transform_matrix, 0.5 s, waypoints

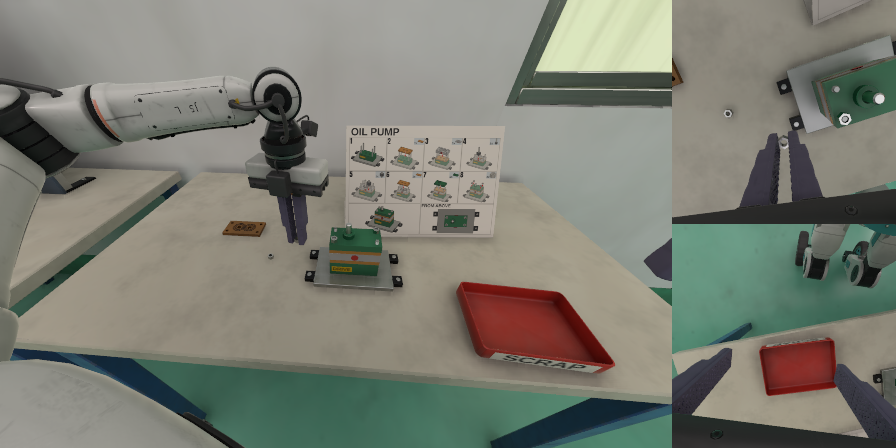R 400 -259 273, 0 1 -100, 0 100 1, 128. L 437 249 119, 0 0 -100, 16 -99 0, 12. Base. Head 24 38. Camera 149 35 429, 72 32 -62, 40 -92 0
right matrix: -1.000 0.000 -0.004 0.400 0.000 1.000 0.008 -0.259 0.004 0.008 -1.000 0.273; gripper: 0.128
left matrix: 0.987 0.160 0.002 0.437 0.160 -0.987 -0.001 0.249 0.002 0.001 -1.000 0.119; gripper: 0.012
base: 0.000 0.000 0.000
head: 0.414 0.668

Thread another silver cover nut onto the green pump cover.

left matrix: 0.422 0.907 -0.001 0.470 0.907 -0.422 0.003 0.165 0.002 -0.002 -1.000 0.164; gripper: 0.000
head: 0.412 0.667
